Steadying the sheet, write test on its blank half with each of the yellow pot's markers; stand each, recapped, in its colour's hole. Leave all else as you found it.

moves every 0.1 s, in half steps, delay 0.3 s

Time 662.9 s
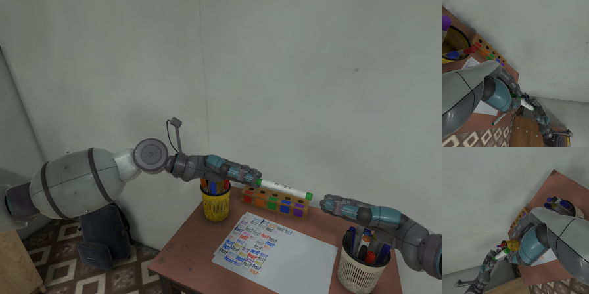C527 R555589351416500554544557569040t521528653i533588654m509588655e508577222 L517588375584500446456443431005t521456653i534434654m510428655e356585337

R426500547t500509498i500496499m500495498
R441502538t500501500i500499500m500499500 L500500500
R458502528t500503500i500498500m500498500
R478500516t501508498i500496499m500496499 Lt500488496m499510496
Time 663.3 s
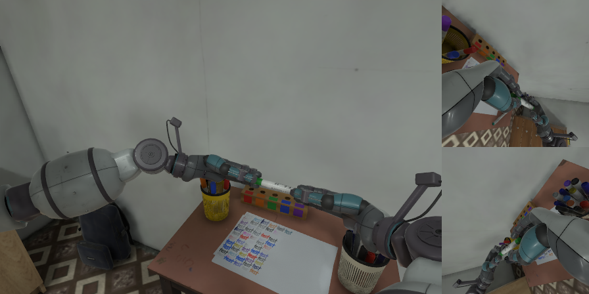C527 R541587359416503554546557568031t522532653i533583654m509583655e501580222 L517588375584500446456443431005t521456654i534433654m509428655e356585337

Rt500498501i500501500m500502500 Lt500487496
Li499503499m499510495
Rm500504501
hold
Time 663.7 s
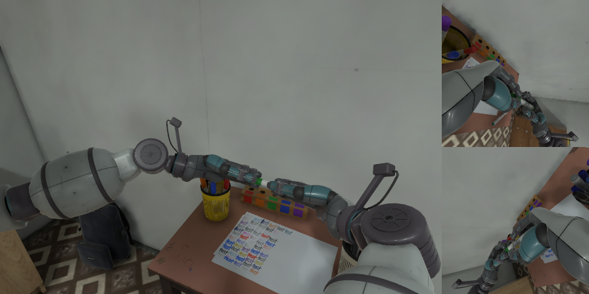C527 R531587365416502554546557568023t522537652i533581654m509580654e497583224 L517588375584500446456443431005t521455654i534433654m509428655e356585337

Rt500501500m500499500
Rt500505500i500497500m500496500 Li499504499
Rt500506500m500495500 Lt499487496
Rt500505500i500496500m500496500 Lt499486495m500511495
